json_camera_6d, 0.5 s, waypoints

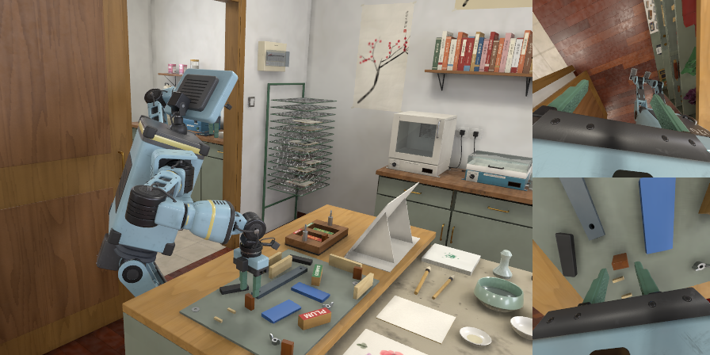R -51 344 1280, -4 97 26, 69 22 -69, 46. L -267 -223 2101, -4 96 26, 33 26 -91, 110. Base. Camera 742, 4 -96 -26
{"right": {"position": [-0.051, 0.344, 1.280], "rotation": [0.722, -0.148, 0.676, 0.691, 0.216, -0.690], "gripper": 0.046}, "left": {"position": [-0.267, -0.223, 2.101], "rotation": [0.942, -0.049, 0.333, 0.334, 0.258, -0.907], "gripper": 0.110}, "base": [0.000, 0.000, 0.000]}

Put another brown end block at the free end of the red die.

{"right": {"position": [-0.052, 0.372, 1.290], "rotation": [0.716, -0.150, 0.681, 0.696, 0.215, -0.685], "gripper": 0.046}, "left": {"position": [-0.267, -0.223, 2.101], "rotation": [0.942, -0.049, 0.333, 0.334, 0.258, -0.907], "gripper": 0.110}, "base": [0.000, 0.000, 0.000]}
